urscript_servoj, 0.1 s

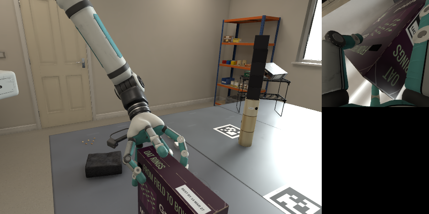R joints -28 51 99 -81 48 50, 674 118 320, 55 -54 -64, 70 71 0, 88, tips 0 -52 146, 111 -36 131, 31 43 147, -31 42 147, -109 -36 133. Torso joints 892. Camera 773 -269 607, -25 92 -31, 96 27 2
servoj([-0.4879, 0.8897, 1.7218, -1.4092, 0.8421, 0.8705])
rq_move(113)
set_thumb([0.000, -0.052, 0.146])
set_index([0.111, -0.036, 0.131])
set_middle([0.031, 0.043, 0.147])
set_ring([-0.031, 0.042, 0.147])
set_little([-0.109, -0.036, 0.133])
set_torso([0.892])

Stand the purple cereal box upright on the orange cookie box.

servoj([-0.4812, 0.8978, 1.7173, -1.4205, 0.8373, 0.8769])
rq_move(126)
set_thumb([0.000, -0.046, 0.146])
set_index([0.113, -0.037, 0.129])
set_middle([0.027, 0.037, 0.147])
set_ring([-0.027, 0.037, 0.147])
set_little([-0.112, -0.036, 0.130])
